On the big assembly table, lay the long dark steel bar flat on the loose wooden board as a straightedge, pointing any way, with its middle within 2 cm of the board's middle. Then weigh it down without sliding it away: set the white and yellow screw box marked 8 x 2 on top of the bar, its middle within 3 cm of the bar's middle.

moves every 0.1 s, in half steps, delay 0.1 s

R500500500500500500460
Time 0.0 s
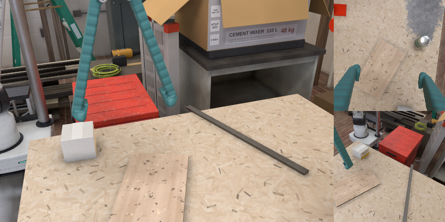C528 R473590420500600500404500471190e374495501

R506504508500500500460
R516510518500500500460
R534518534
R550528549499498499460
R563536562497496497460
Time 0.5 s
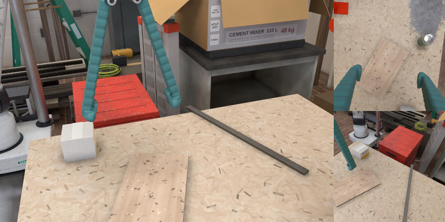C528 R480594427500600500404500471174e377496504

R568540567494494497460
R571544570493492496460
R573542572493490496460
R571540570494490494460
R573542572494490494460
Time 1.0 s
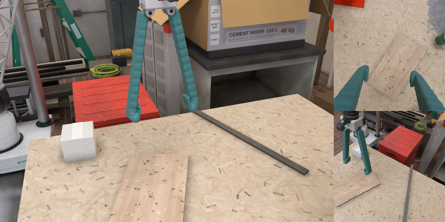C528 R499605445501600493407499464129e385496514

R571542570493490493460
R573542572493490493460
R570540569494490494460
R571540570494492494460
R571540570493492493462
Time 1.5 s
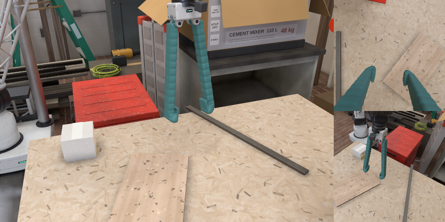C528 R516615462504599487410498457088e392498522

R571542570493490493500
R571544570496490493500
R571544570496490493500
R573540572494490492500
R573540572493490493500
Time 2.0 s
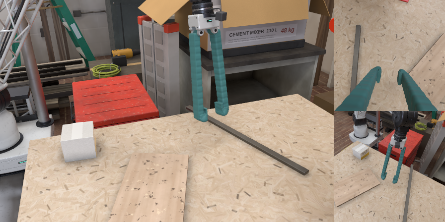C528 R538627482510598481414499449055e404504534

R571542570493490493500
R571540570496490493500
R571542570496492493500
R570548569497494494500
R563552562
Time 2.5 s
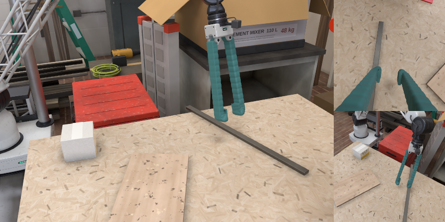C528 R555638499515596476418499443055e413510542

R550558549
R533556532501498496500
R514542517
R503524503
R499512499
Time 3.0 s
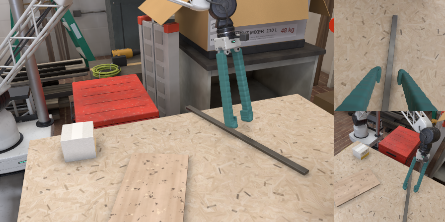C528 R564651509516596476418499442055e423518547

hold
hold
hold
R501516499
R501534499
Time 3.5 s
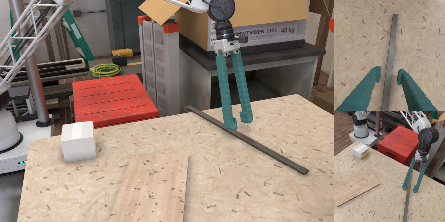C528 R564653508517596476419500442055e423518547

R501544499
R500538500500500500460
R500532500500500500460
R501522499500500500460
R500510500500500500460
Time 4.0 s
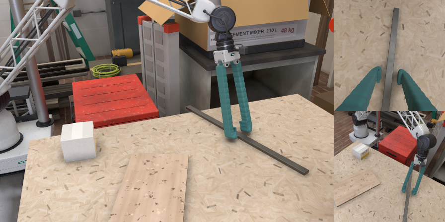C528 R565663508517596476419500442046e426521547

R499504499500500500460
R500502500500500500461
hold
hold
hold
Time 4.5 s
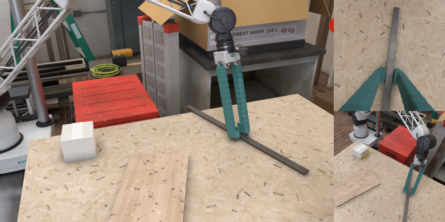C528 R565663508517596476419500442024e426521547

hold
R499490499
R499476499
R497452497
R493428493
R473410476
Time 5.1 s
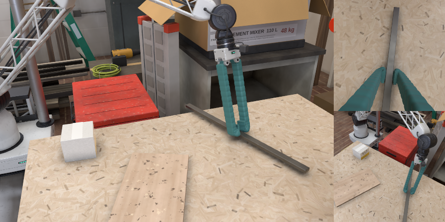C528 R565658508516596476419499442024e425520547

R453418457
R435442441501502499500
R425472428500506500500
R420488424500508503500
R419490423500508503500
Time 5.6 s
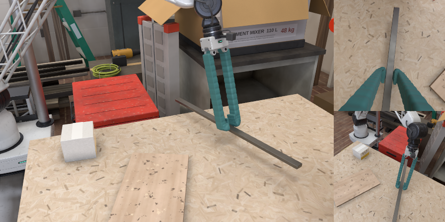C528 R548646491517595476417501444024e409507540

R419490423500506503500
R419492423500506503500
R417492424500508503500
R419492423500508503500
R420492424500508503500
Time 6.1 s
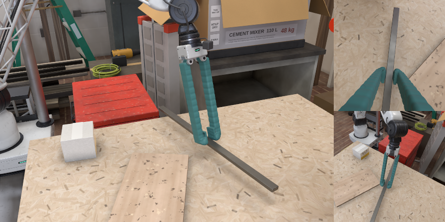C528 R529646473516595475414501448024e398499533

R420492424500508503500
R420490424500508503500
R419492423500506503500
R419492423500506503500
R420492424499508501500
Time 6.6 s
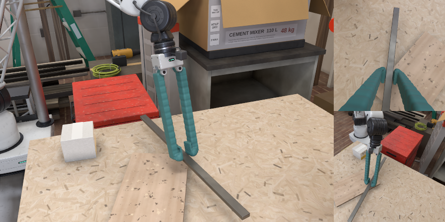C528 R506647450515596475412501453024e383492524

R422492426
R426492430499506504500
R436498440
R450502454
R469506472499502501500
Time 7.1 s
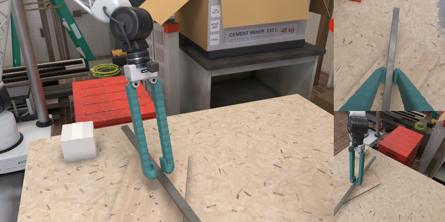C528 R489648434513596474410500456024e375490519

R484508487
R496502499
hold
hold
R499492501
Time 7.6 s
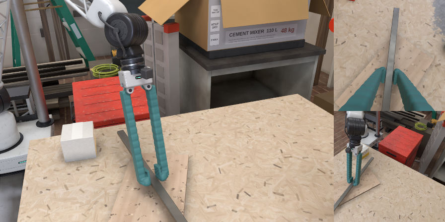C528 R486651431512596473410499457024e375490517

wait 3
R499490501
hold
hold
R497500503
R497512503
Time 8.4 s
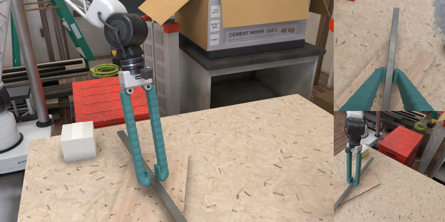C528 R486651431512596473410500457024e375490517

R499522501
R499522501
R499516501
R499508501
R499498501
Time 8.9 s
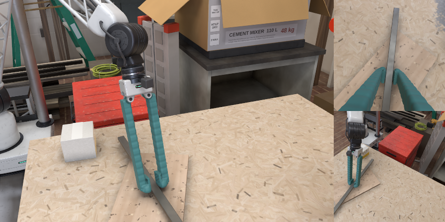C528 R486658431512595473410500457024e377492515

hold
hold
R499498499501500499518
hold
hold
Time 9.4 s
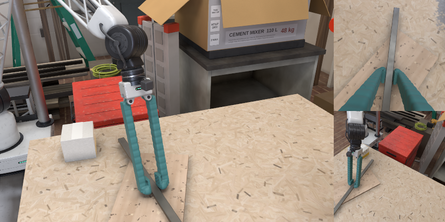C528 R486659431513596473410500457024e377492515

R499498501
hold
R499502501
hold
hold
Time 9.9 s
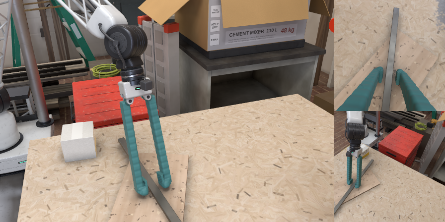C528 R486659431513596474410500457042e377492515

hold
R500482500500500500540
R499462501500500500540
R489438509500500500540
R477426517501500501540
R459426536503504503540
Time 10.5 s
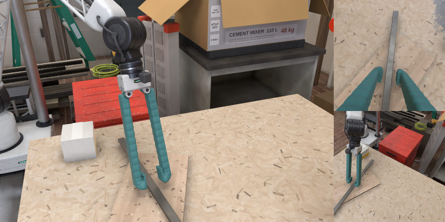C528 R485652432513596474410500457048e374490517

R441442551507506504540
R427460563510508504540
R418474568511510506540
R418482571513510507540
R416486571513510507540
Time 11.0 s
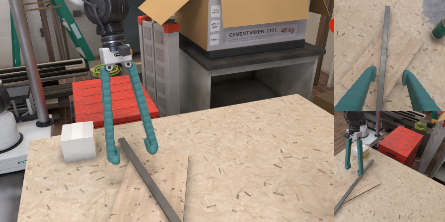C528 R467637447510597478407501463097e355479529

R416486571513510507540
R416484571514510508540
R417486570516510507540
R417486570516510507500
R416484571514510506500
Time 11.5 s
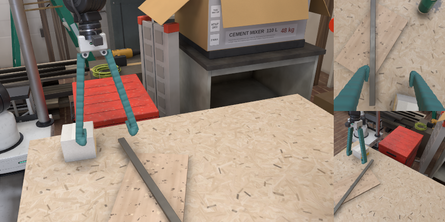C528 R446633466505599488404501471142e338473538

R417486573514510506500
R416486571513510507500
R420488570513510507500
R424494566511508506500
R434504556510504504500
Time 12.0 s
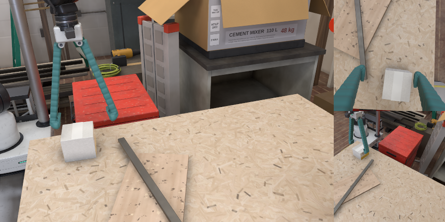C528 R424630485502600496402501480159e320469549

R455516537507502504500
R479522519
R494518506
hold
R500500500
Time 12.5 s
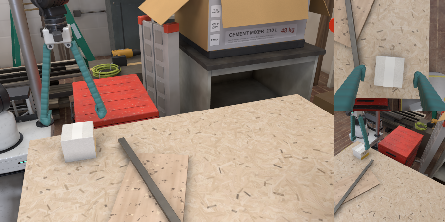C528 R416633492500600500402500481159e318468550

hold
hold
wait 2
R500502500
hold
hold
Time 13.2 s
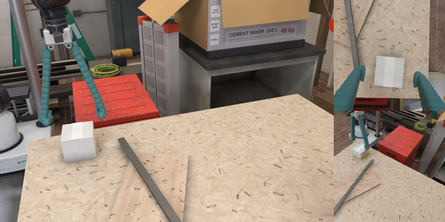C528 R416634492500600500402500481159e318468550

hold
R500512497
R500526497500498500500
R500546497500496500500
R500558497500496500500
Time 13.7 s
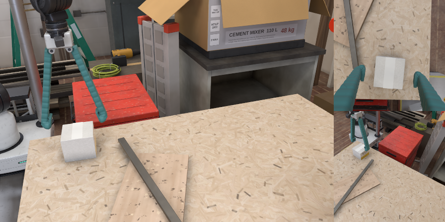C528 R417637491500600500402500480159e320469549

R500562497500496500500
R500554500499498499460
R499540501499500499460
R500528500499500499460
R500514500
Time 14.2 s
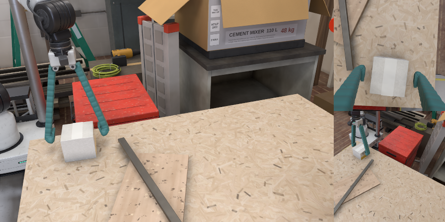C528 R417652491500600500402500478157e327470544

R499504501500500500460
R500498500500500500460
R499500499500500500460
R499500499500500500460
R500500500500500500460
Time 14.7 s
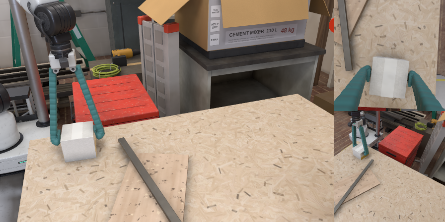C528 R416652491500600500402500478117e328470544

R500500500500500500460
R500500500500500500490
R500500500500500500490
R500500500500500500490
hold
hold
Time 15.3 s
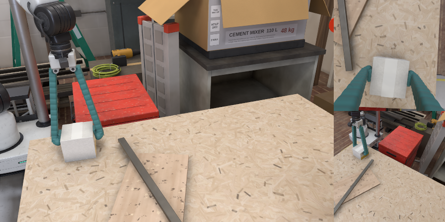C528 R416652491500600500402500479116e328470544

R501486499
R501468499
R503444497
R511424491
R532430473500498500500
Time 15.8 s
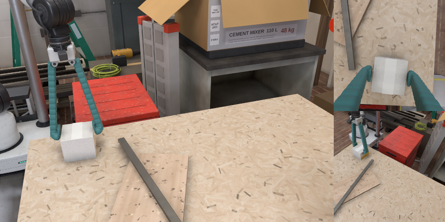C528 R417644490500600500402500478117e325470546

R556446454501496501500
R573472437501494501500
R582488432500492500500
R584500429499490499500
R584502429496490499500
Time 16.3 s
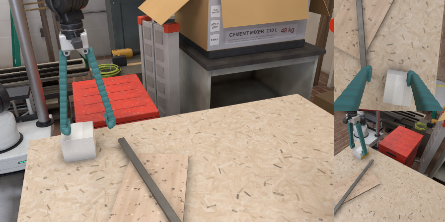C528 R436634475499600502404499472113e339473536

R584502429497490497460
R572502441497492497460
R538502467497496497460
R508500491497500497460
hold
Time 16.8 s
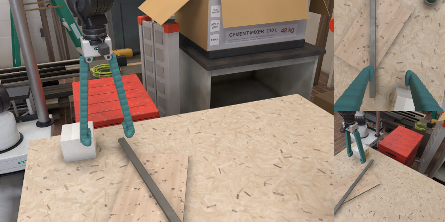C528 R450634463499600501406499467104e351478527

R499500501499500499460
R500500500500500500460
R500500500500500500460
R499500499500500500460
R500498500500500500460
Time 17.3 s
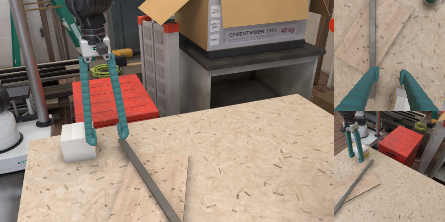C528 R449635463500600500405500467065e351478527

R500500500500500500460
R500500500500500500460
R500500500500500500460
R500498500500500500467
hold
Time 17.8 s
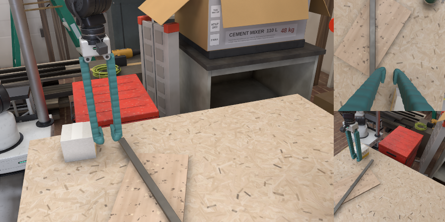C528 R449635463499600500405500467016e351478527

hold
hold
R489496509500500500540
R475492520501500499540
R456486536501502499540
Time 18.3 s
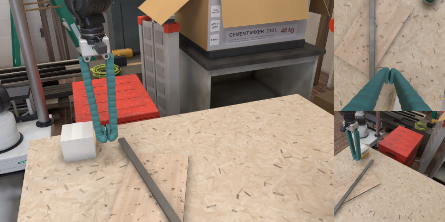C528 R447634465500600500405500467000e348477529

R442486547500504500540
R431486558500506500540
R424486563500508500540
R421486566501508501540
R423490567503510503540
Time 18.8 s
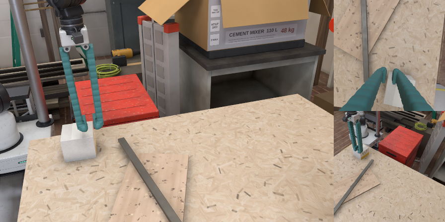C528 R429630480501600499404501473028e329471543

R430498560503510503540
R440506550503506503540
R462516530503504503540
R483522514503502503540
R496516504503500503540
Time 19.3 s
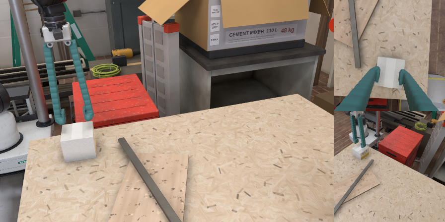C528 R417633491501600500402501478073e317468550

R499506501501500501540
R500500500500500500540
R500500500500500500540
R500500500500500500540
R500500500500500500540
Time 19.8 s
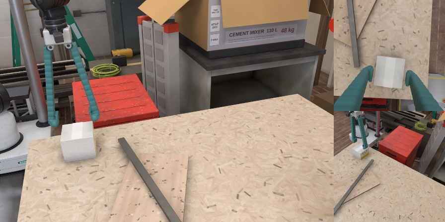C528 R417634491500600500402500478118e318468550

R500498500500500500540
R500498500500500500534
R500500500
hold
hold
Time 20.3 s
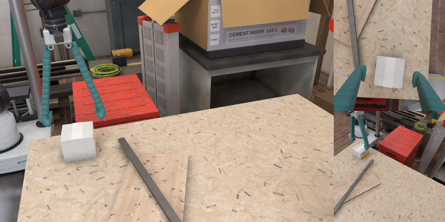C528 R417634491500600500402500478158e318468550

R500514500
R500532500
R500552500
R499566499
R499570499
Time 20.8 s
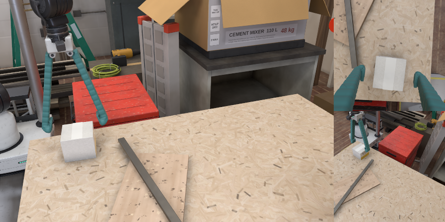C528 R416644491500600500402500478161e323469547

R500562500500500500460
R500544500500500500460
R500532500500500500460
R499514501
R500504500
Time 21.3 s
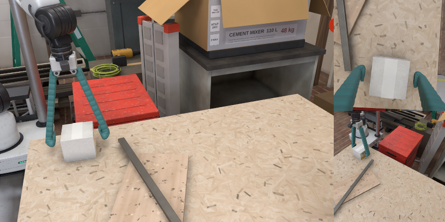C528 R416655491500600501402500478154e329471543

R500500500499500499460
R500500500500500500460
R500498500500500500460
R500500500500500500460
R500500500500500500460
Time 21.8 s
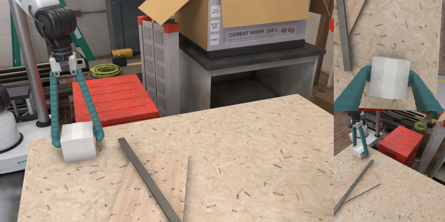C528 R417655491500600500402500478118e329471543

R500500500500500500490
R500500500500500500490
R500500500500500500490
hold
hold
R500486500
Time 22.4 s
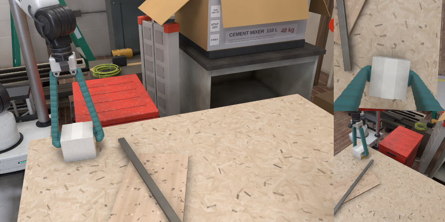C528 R416655491500600500402500478117e329471543

R501468499
R504444496
R511424489
R532422473500498500500
R556436454500496500500
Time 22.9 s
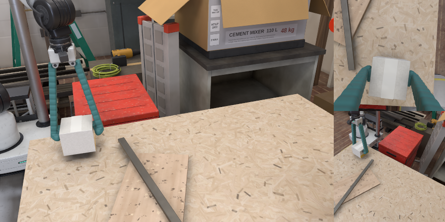C528 R418643490500600500402500478117e325470545

R573464440500494500500
R582484432499492499500
R583494430497490497500
R583496430497490497500
R583496430497492497500
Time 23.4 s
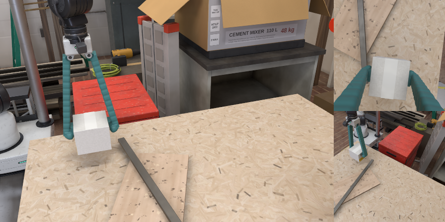C528 R438637473499600501404499471117e344475532

R583496430497492497500
R583496430497492497500
R583496430497490497500
R583496430497490497500
R583496430497492497500
